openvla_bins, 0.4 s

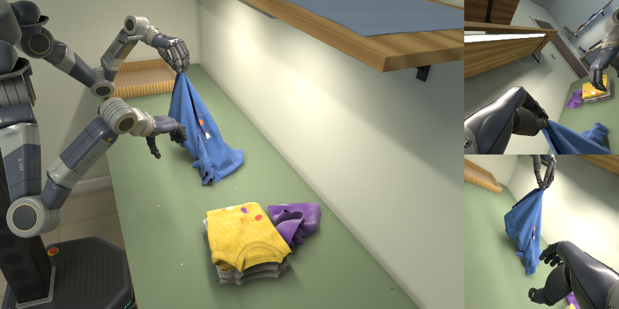R -192 -25 1078, 12 69 71, 53 -65 55, 60, tips 15 9 124, 21 84 125, 4 84 125, -13 85 122, -27 87 109. L -175 -283 1233, 45 88 16, -65 19 74, 0, tips 14 -39 125, 19 -47 125, 4 -48 126, -13 -47 122, -28 -49 109. Base. Camera 1563, 1 -83 -56

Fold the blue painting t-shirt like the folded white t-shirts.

121 117 127 142 110 109 159 128 128 128 128 128 128 128 128 128 128 128 128 128 128 128 104 91 115 123 128 119 0 128 128 128 128 128 128 128 128 128 128 128 128 128 128 128 128 128 128
